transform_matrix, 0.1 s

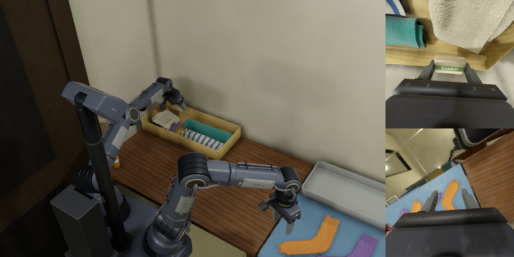R 265 -535 222, 1 0 -100, 42 91 0, 60. L 792 317 95, 46 0 -89, 0 100 0, 70. Base. Camera -607 -828 1376, 62 47 -63, 57 -82 -5
right matrix: -0.906 0.424 0.005 0.265 0.424 0.906 -0.002 -0.535 -0.006 0.000 -1.000 0.222; gripper: 0.060
left matrix: -0.888 -0.001 0.460 0.792 0.001 1.000 0.005 0.317 -0.460 0.005 -0.888 0.095; gripper: 0.070
base: 0.000 0.000 0.000

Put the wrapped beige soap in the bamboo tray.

right matrix: -0.906 0.424 0.005 0.265 0.424 0.906 -0.002 -0.535 -0.005 0.001 -1.000 0.222
left matrix: -0.893 -0.001 0.451 0.794 -0.003 1.000 -0.003 0.316 -0.451 -0.004 -0.893 0.082; gripper: 0.067
